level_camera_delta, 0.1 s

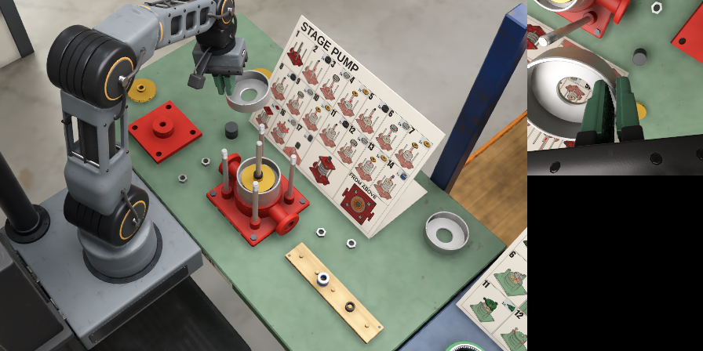R -57 1007 853, 14 98 -15, -97 16 19, 7. Base. Camera 1254, 2 85 53, 100 -2 0

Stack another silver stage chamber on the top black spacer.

R512477446497541496493 B500500500
